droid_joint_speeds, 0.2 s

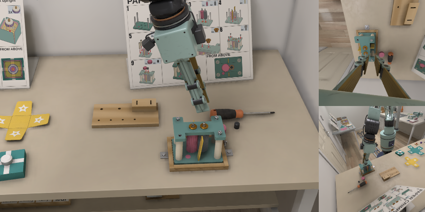R joints 45 35 100 -27 38 -106, 557 -657 167, -6 -33 -94, 99 -15 -1, 25. Torso joints 46. Base. Camera -322 -510 869, 77 -3 -63, -5 -100 0

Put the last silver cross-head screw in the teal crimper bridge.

[0.32, 0.20, -0.57, 1.20, 0.61, -1.38, 0.86, 0.000, 0.000, 0.000, 0.00]
